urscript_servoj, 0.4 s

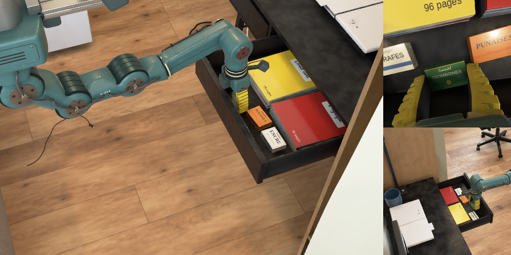R joints -7 44 31 27 0 -98 1, 580 12 20, 7 1 -100, 10 -99 0, 65. Torso joints 161. Camera 45 -919 1231, 24 57 -78, 93 -37 2
servoj([-0.1242, 0.7673, 0.5417, 0.4733, 0.0003, -1.7098, 0.0226])
rq_move(76)
set_torso([0.161])

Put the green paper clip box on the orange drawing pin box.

servoj([-0.1243, 0.7824, 0.5795, 0.4831, 0.0001, -1.7703, 0.0227])
rq_move(93)
